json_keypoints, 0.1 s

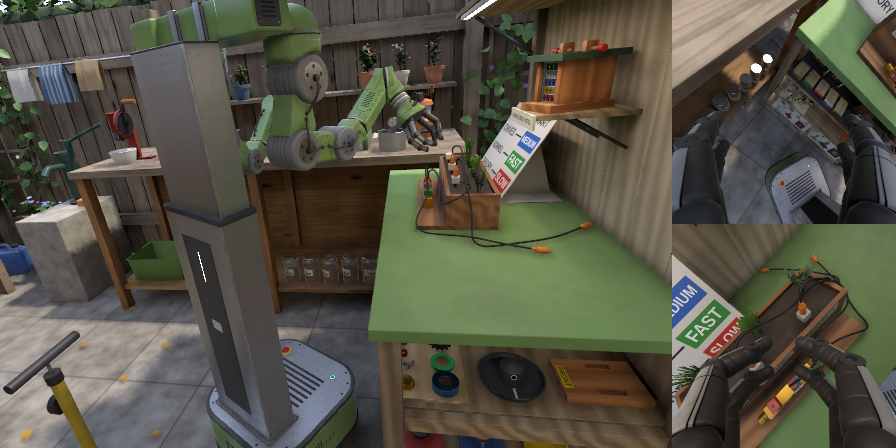R 480 -357 212, 1 -66 -75, -93 26 -24, 24, tips 19 -20 147, 18 20 147, -18 19 147, -18 -20 146. L 550 223 128, 37 -47 -80, -39 -86 32, 126, tips 18 74 147, 18 -74 147, -18 -74 147, -18 74 147. Base. Camera -602 -886 451, 69 61 -38, 63 -77 -9
{"right": {"points": [478.7, -277.6, 302.4, 500.9, -362.5, 217.6, 459.5, -351.1, 206.9], "thumb": [18.8, -19.8, 146.9], "index": [18.4, 20.4, 146.8], "middle": [-18.4, 19.4, 146.5], "ring": [-18.4, -20.0, 146.3]}, "left": {"points": [506.0, 278.9, 224.1, 522.1, 159.9, 151.3, 578.7, 286.0, 104.1], "thumb": [18.4, 74.0, 146.6], "index": [18.4, -74.1, 146.5], "middle": [-18.4, -74.1, 146.5], "ring": [-18.4, 74.1, 146.5]}, "base": [0.0, 0.0, 0.000]}

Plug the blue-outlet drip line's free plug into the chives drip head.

{"right": {"points": [466.6, -309.8, 330.5, 485.0, -400.1, 250.5, 448.8, -381.3, 233.3], "index": [18.4, 20.7, 146.6], "middle": [-18.4, 19.6, 146.1], "ring": [-18.4, -20.1, 146.2]}, "left": {"points": [506.2, 278.9, 223.9, 522.3, 159.9, 151.1, 578.8, 286.1, 103.9]}, "base": [-0.2, 0.0, 0.000]}
